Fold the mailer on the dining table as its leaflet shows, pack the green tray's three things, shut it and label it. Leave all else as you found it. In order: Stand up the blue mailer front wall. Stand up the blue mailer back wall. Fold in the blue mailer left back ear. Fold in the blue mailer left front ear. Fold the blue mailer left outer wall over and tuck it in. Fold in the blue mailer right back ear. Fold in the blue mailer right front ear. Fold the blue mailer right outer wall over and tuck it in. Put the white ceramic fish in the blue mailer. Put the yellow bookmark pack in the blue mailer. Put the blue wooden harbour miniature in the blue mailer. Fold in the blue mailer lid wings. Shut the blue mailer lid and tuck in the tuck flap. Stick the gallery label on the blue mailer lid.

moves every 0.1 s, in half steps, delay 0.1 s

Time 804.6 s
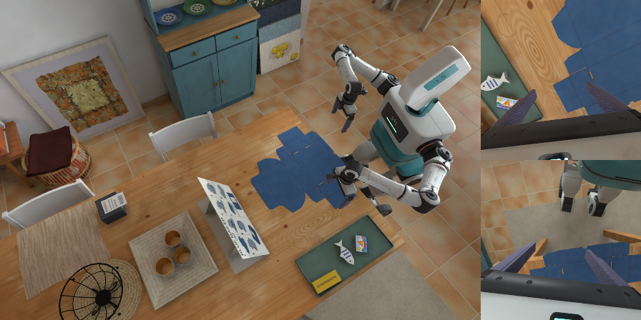C560 R635823495500600500522500402128e637767569 L614829387500600500478500598128e682771355

hold
R500496500 L500496500
R500484500e500484500 L500484500e500484500
R500466500e500466500 L500466500e500466500
R500454500e500456500 L500452500e500456500
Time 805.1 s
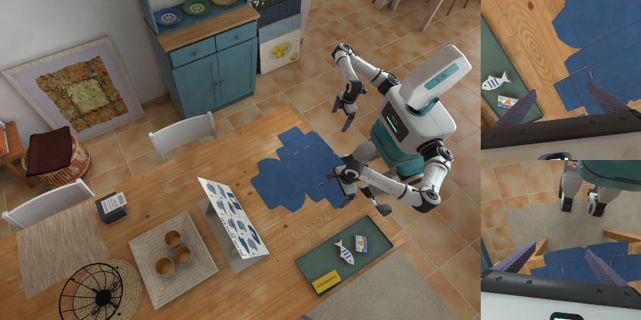C560 R635820495500600500522500402128e637766569 L614826387500600500478500598128e682770355

R500448500e501454498 L500446500e499454502
R500452500e501456498 L500454500e499456502
R500460500e500460500 L500462500e500460500
R500462500e500462500 L500464500e500460500
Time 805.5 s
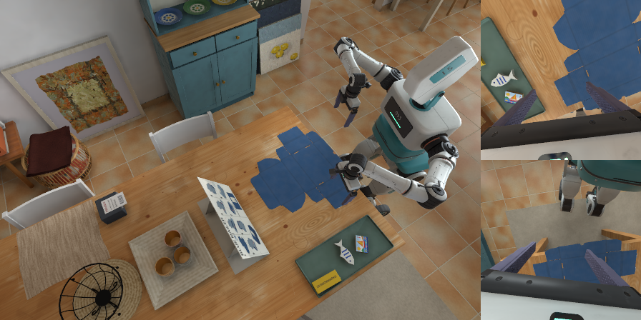C560 R635809495500600500522500402128e637756569 L614815387500600500478500598128e682760355

R500462500e500462500 L500462500e500462500
R500464500e500462500 L500462500e500464500
R500466500e500464500 L500466500e500464500
R500474500e499468502 L500474500e501468498
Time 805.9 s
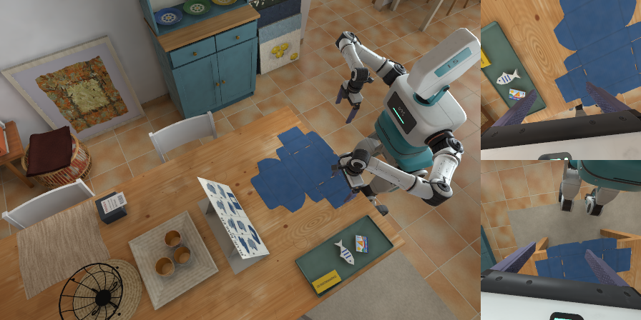C560 R635801495500600500522500402128e637748569 L614807387500600500478500598128e682752355

R500488500e499480502 Le500480497
L500498500
hold
hold
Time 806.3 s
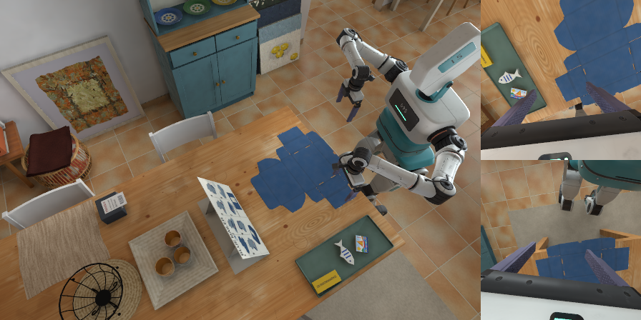C560 R635799495500600500522500402128e637743569 L614805387500600500478500598128e682747355

hold
B501500500
B509500500
B524500500
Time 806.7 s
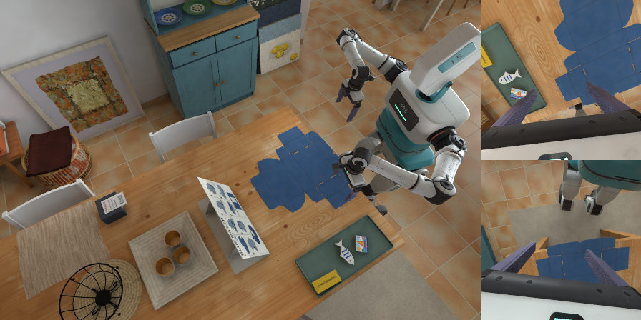C560 R635799495500600500522500402128e637743569 L614805386500600500478500598128e681747355

B539500500
B548500500
B549500500
B542500500
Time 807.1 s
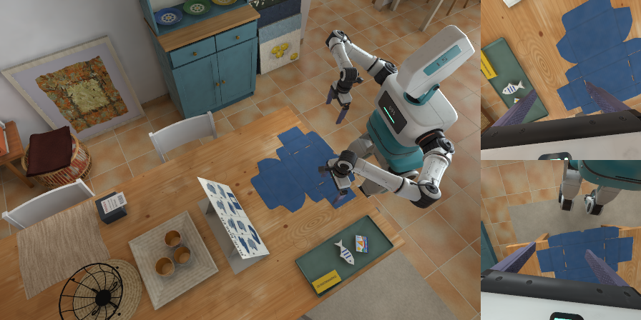C560 R618799491500600500522500402128e623743566 L597805383500600500478500598128e667747352

B527500500
B510500500
hold
hold
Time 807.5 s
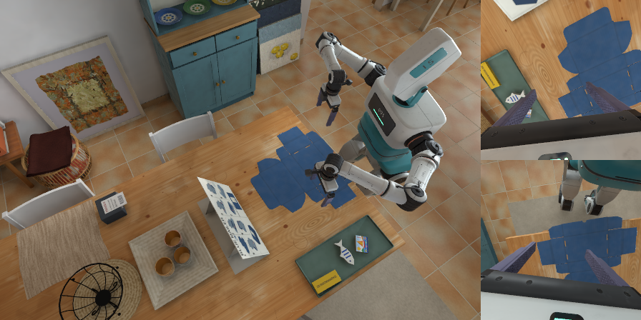C560 R608799489500600500522500402128e610743563 L587805380500600500478500598128e654747349

hold
hold
hold
hold
hold
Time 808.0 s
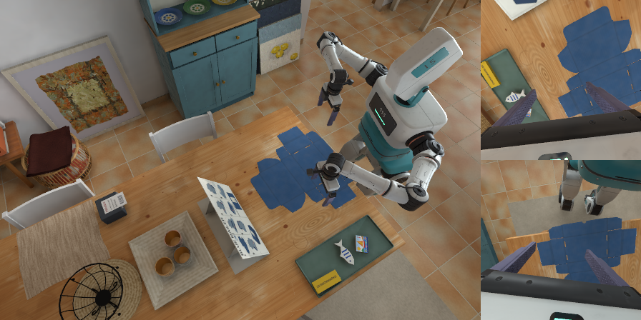C560 R609799489500600500522500402128e611743563 L588805381500600500478500598128e655747349

L499502504503498500500
L498506512504496501500
L496508520507492501500
L495510529512488502500
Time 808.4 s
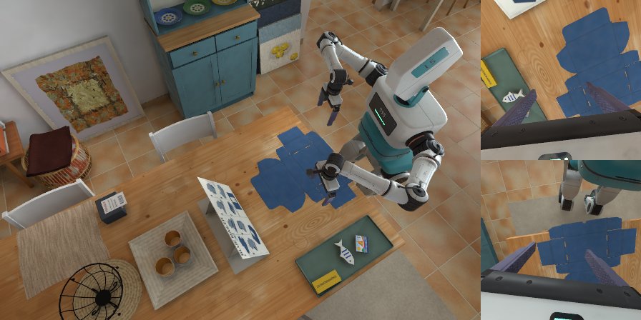C560 R609799489500600500522500402128e611743563 L587805382500600502476498597128e655747349

L494514536514486501500
L492516542520482501500
L491514549523478500500
L490514556526474500500
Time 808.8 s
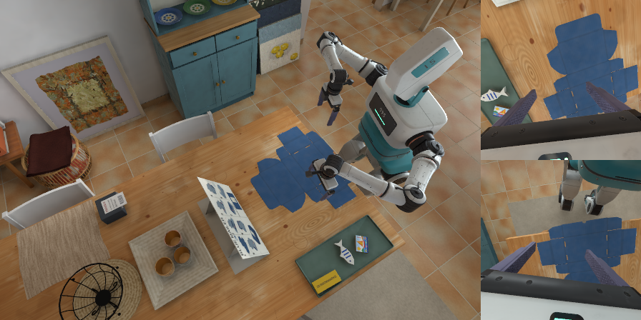C560 R609799489500600500522500402128e611743563 L586808391498599515464486592128e654750349

L491512565528472497500
L490510572532468495500
L490508576536464491500
L488502578540460489500
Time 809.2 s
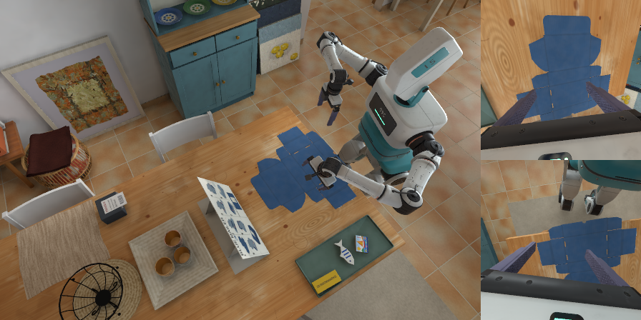C560 R609799489500600500522500402128e611743563 L584811405495594535444468576128e654755348

L486496581544456484500
L486488581546452478500
L486482581547450474500
L481474577551448469500
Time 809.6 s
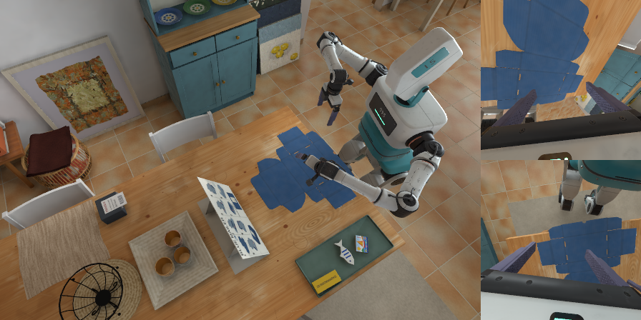C560 R609799489500600500522500402128e611743563 L581810423491579561418459540128e654761347

L478466572556446463500
L474460564559446455500
L470456553562446449500e508546496
L463454539564444444500e511548496
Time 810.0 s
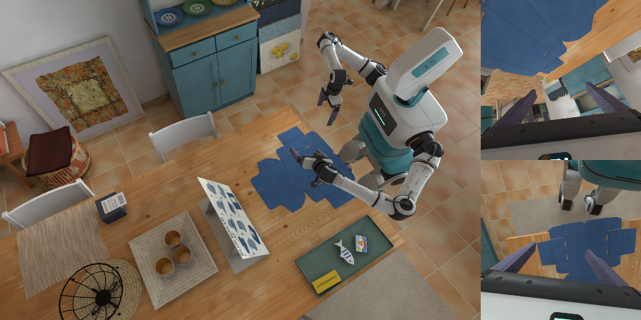C560 R609799489500600500522500402128e611743563 L576802438481552583402482489128e655769346

L457454524567446436500e514546496
L453454511571448431500e517544495
L447460496574448428500e518546497
L442468479576450422500e520546498
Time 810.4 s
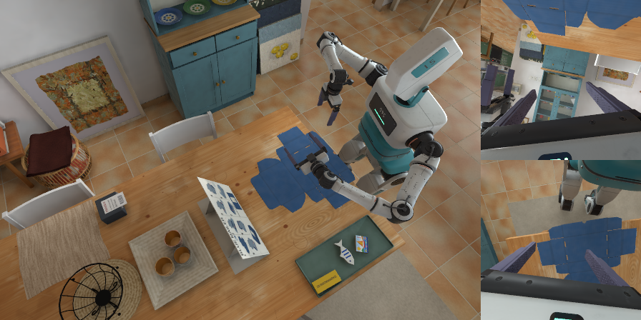C560 R609799489500600500522500402128e611743563 L566792443463521590421544457128e657778346

L442480463580452421500e523546498
L442494451583454420500e521544499
L447510444583456420500e523544500
L454522445584460422500
